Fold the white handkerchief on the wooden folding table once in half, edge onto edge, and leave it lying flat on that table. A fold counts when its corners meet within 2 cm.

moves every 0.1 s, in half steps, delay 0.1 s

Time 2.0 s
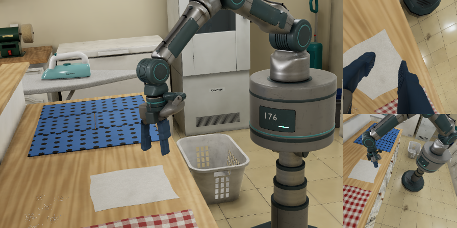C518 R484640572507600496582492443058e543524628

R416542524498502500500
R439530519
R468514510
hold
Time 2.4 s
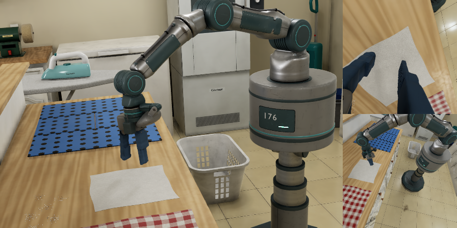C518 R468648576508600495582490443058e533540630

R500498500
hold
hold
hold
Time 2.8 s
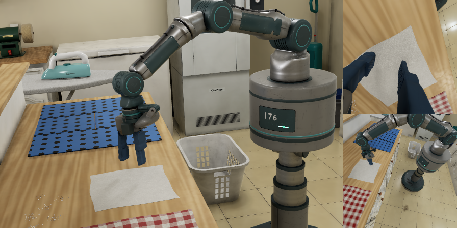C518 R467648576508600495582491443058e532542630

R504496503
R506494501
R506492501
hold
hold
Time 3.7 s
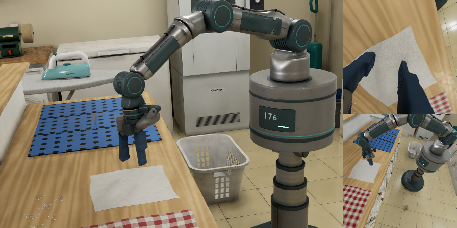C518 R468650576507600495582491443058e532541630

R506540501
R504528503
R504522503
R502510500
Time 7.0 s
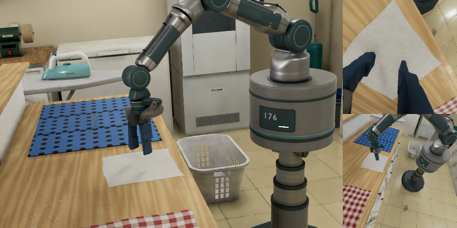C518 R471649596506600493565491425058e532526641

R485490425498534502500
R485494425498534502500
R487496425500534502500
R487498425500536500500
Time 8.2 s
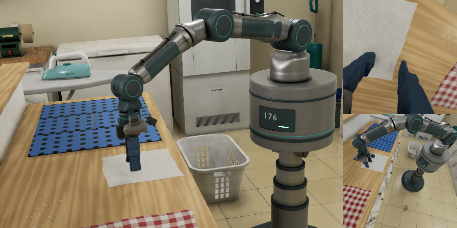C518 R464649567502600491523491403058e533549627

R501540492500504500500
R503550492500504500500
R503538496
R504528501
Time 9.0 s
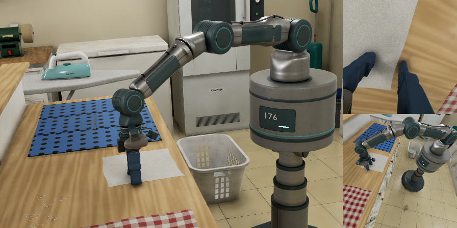C518 R464660565502600492521492403058e532558625

hold
R503506507498500500494
R503506510498500500488
R500506516
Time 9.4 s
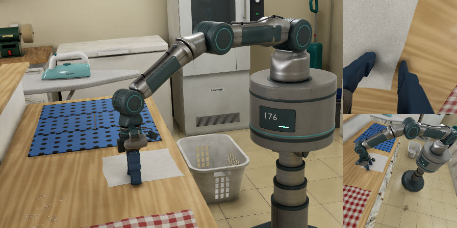C518 R463660566502600493521492403057e532559625

R499506518498500500483
R500508514496500499500
R502506514494500499493
R502506516
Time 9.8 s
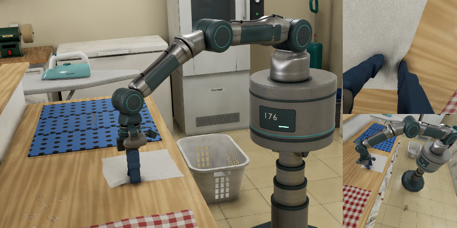C518 R463660569502600493521492402037e531557626

R502506516492500499493
R501506518490498499500
R499506522488500498493
R498506526484500496500
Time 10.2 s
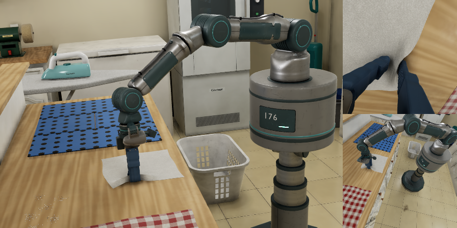C518 R462660571503599487521487403022e530553629

R498506528480500495493
R498506528473498494500
R498506526471498494487
R499506524475498494500
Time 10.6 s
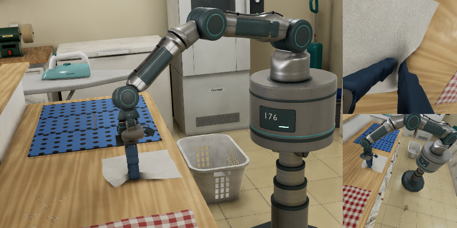C518 R462660574506596471520470407009e527548635

R499506520484500498500
R500506514
hold
R501506508502498500500
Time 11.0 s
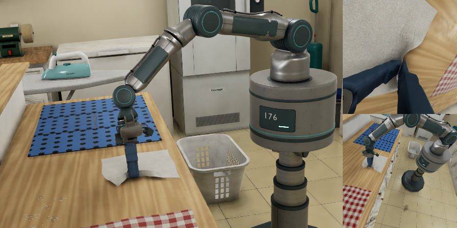C518 R461660576508592461519460410002e525546640

hold
hold
hold
R502486512498496502500
R501468520494494499500
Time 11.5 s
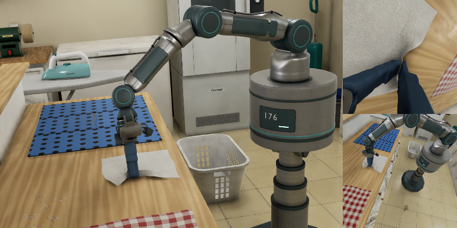C518 R461660576509592461519460410002e524547640

R499454524492496499500
R498456528494498499500
R497468534496500499500
R492476543
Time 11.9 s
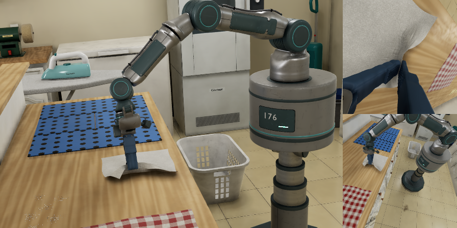C518 R460654580510590457521456413002e524541644

R491488549
R490494553
R492504553492500499500
R490506555484500496500
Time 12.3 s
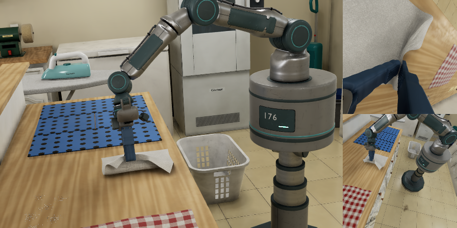C518 R458651590510589456520455413002e523537649

R488510555477500495500
R490510555473498494500
R492510557469500493500
R491508559471500494500
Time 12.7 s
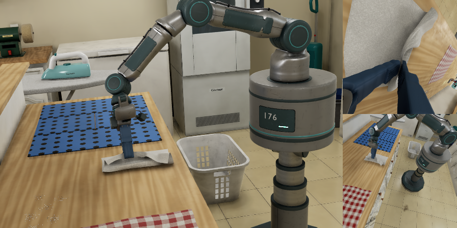C518 R456653600513582444519443420002e518540659

R492506557475500494500
R493502549482500495500
R497500532490500497500
hold
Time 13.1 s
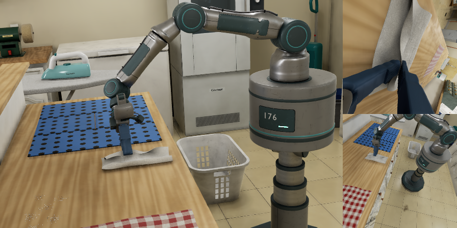C518 R453655612516570431516429432002e514546670

hold
hold
hold
hold
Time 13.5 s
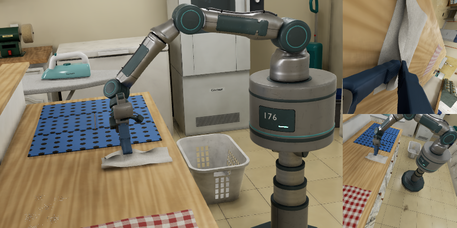C518 R453655613517569430516428432002e513547671

hold
R502492500512500504510
R502486500520500505518
R502484498516500504500
R504494501508500503500
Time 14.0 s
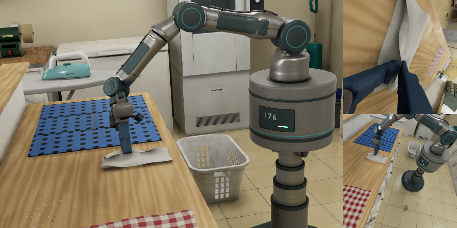C518 R453654613516574435517433428003e515544669

R502498502
R502494502
R500488514504500501500
R498480528510500501506
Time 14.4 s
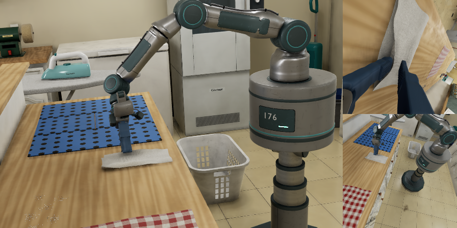C518 R453654613515576437518436426020e515542669

R494468540516500504500
R492458543520500505516
R491442545521500505500
R491430545521500505511
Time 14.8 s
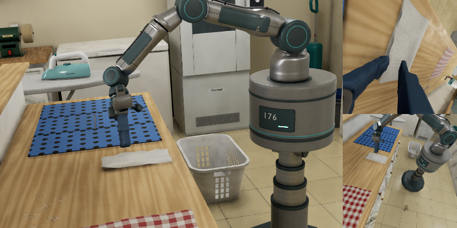C518 R452649620513582444519443420035e517536670

R494418544521500505500
R495416538520500503504
R496424526514500502500
R497442518508500501500
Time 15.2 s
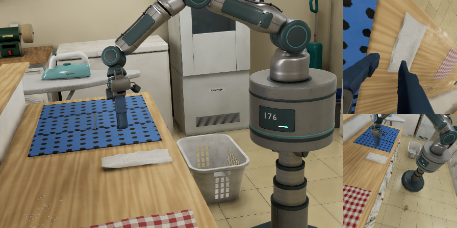C518 R450634628510590457521456413050e522524671

R501466510
hold
hold
hold
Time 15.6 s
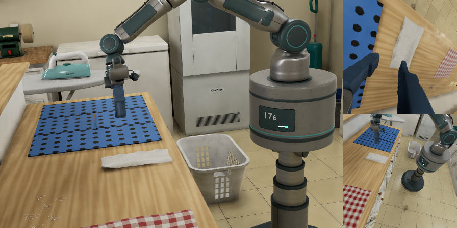C518 R449626631510591460521459411050e524520672

hold
hold
hold
hold
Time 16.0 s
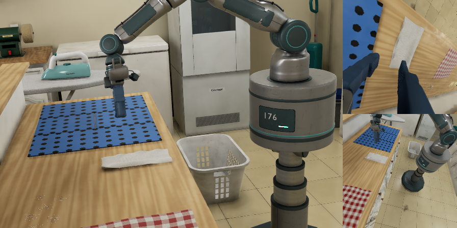C518 R449626631510591460521459411050e524520672

hold
hold
hold
hold
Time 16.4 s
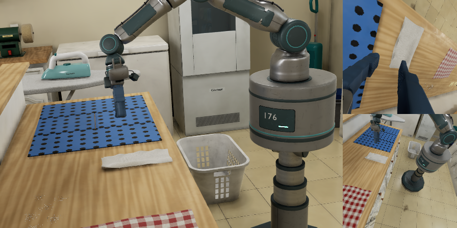C518 R449626631510591460521459411050e524520672

done
